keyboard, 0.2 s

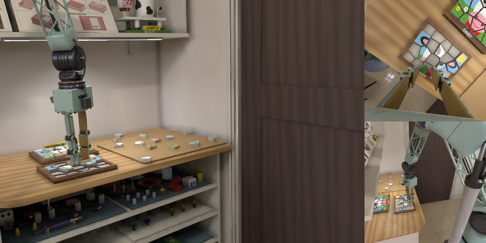R -377 351 1296, 2 100 2, 37 -3 93, 44. Base. Camera 425, -1 18 98, 100 3 0

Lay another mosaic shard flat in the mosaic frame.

> a15 f5 s18 e2 x10
